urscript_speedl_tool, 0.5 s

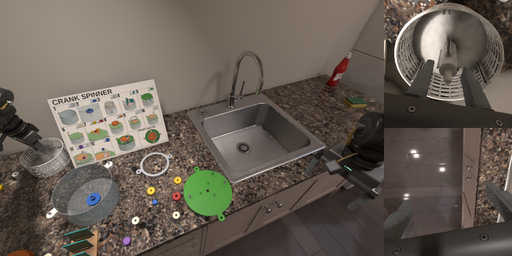R 377 461 251, 0 100 0, -54 0 84, 110. L -624 585 485, 5 99 11, -92 0 39, 42. Base. Camera 674, 0 69 72, 100 0 0

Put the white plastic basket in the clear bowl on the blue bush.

speedl(in_tool([0.000, 0.000, 0.000, 0.00, 0.00, 0.00]), a=5) # right
rq_move(0) # right
speedl(in_tool([-0.001, 0.000, 0.003, 0.00, 0.00, 0.00]), a=5) # left
rq_move(251) # left
set_base([0.000, 0.000, 0.000])
